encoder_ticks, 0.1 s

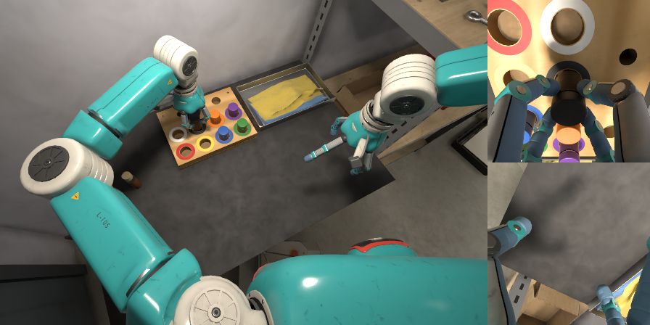R joints 137 26 -115 101 138 -53 55, 370 1 171, 1 0 -100, 95 30 1, 92, tips 0 -53 123, 96 0 108, 0 52 123, -96 0 109. L joints 62 67 -53 89 -95 92 106, 506 379 80, 1 -1 -100, 30 95 -1, 27, tips 0 20 123, 20 0 123, 0 -20 123, -20 0 123. Torso joints 403. Base. Camera 122 248 642, 41 -3 -91, 2 -100 4
3603,2340,734,3198,3617,1442,2673,92,0,-53,123,96,0,108,0,52,123,-96,0,109,2751,2805,1447,3063,966,3096,3258,27,0,20,123,20,0,123,0,-20,123,-20,0,123,403,0,0,2048

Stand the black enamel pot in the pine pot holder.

3603,2340,734,3198,3617,1442,2673,92,0,-53,123,96,0,109,0,53,123,-97,0,108,2748,2804,1446,3062,965,3093,3257,12,0,14,121,11,0,120,1,-12,119,-12,1,120,403,0,0,2048
